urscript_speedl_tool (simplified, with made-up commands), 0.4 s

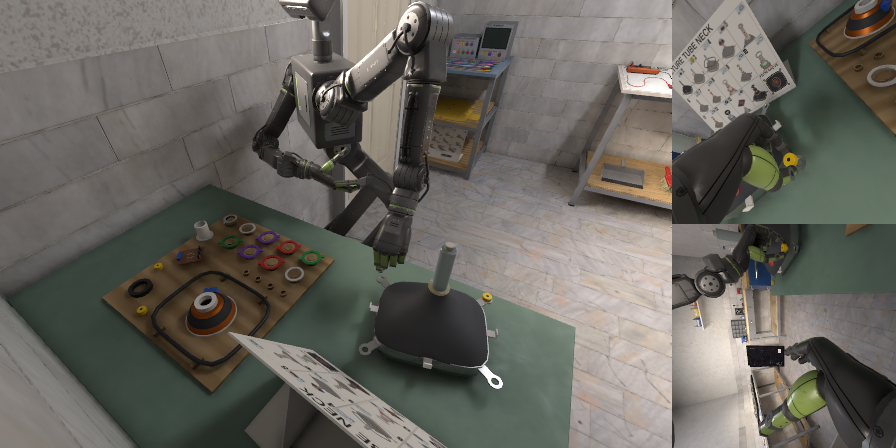R 39 477 893, 92 -34 20, 37 59 -71, 96, tips 15 -12 123, 21 106 124, 4 106 125, -13 107 122, -28 104 102. L 98 562 544, -2 100 1, 43 0 90, 9, tips 15 -28 124, 16 -59 125, 6 -44 65, -10 -42 57, -22 -42 52. Base. Camera 650, -2 62 78, 100 3 0

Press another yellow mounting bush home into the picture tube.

right: speedl(in_tool([0.000, 0.000, 0.000, 0.00, 0.00, 0.00]), a=5)
right: rq_move(0)
right: set_thumb([0.000, 0.000, 0.000])
right: set_index([0.000, 0.000, 0.000])
right: set_middle([0.000, 0.000, 0.000])
right: set_ring([0.000, 0.000, 0.000])
right: set_little([0.000, 0.000, 0.000])
left: speedl(in_tool([0.003, -0.002, 0.002, 0.00, 0.00, 0.00]), a=5)
left: rq_move(255)
left: set_thumb([0.000, 0.000, 0.000])
left: set_index([0.000, 0.000, 0.000])
left: set_middle([0.000, 0.000, 0.000])
left: set_ring([0.000, 0.000, 0.003])
left: set_little([0.000, 0.000, 0.000])
set_base([0.000, 0.000, 0.000])
